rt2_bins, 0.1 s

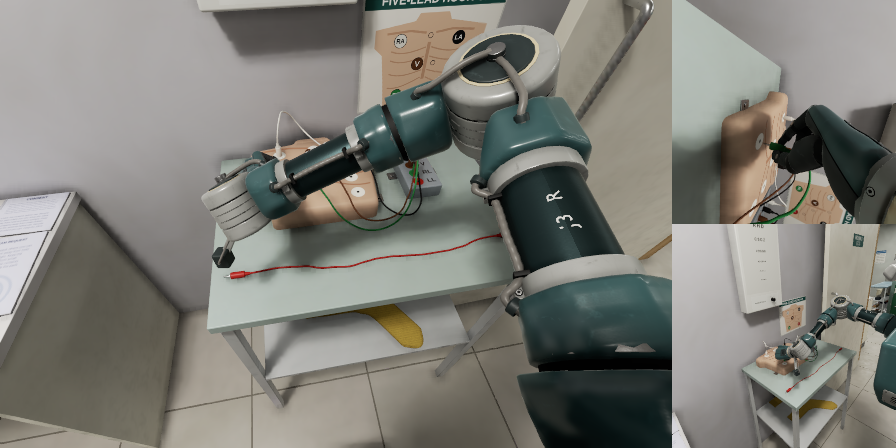R 598 8 94, 46 -63 -62, 81 59 0, 2, tips 17 34 125, 16 57 125, 7 44 67, -10 42 60, -22 41 54. Base. Head -10 50. Camera 130 -15 528, 63 -11 -77, -17 -99 0

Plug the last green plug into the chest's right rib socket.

0 128 128 128 128 128 128 255 128 128 128 128 128 128 128 128 128 128 128 128 128 128 128 128 128 128 128 128
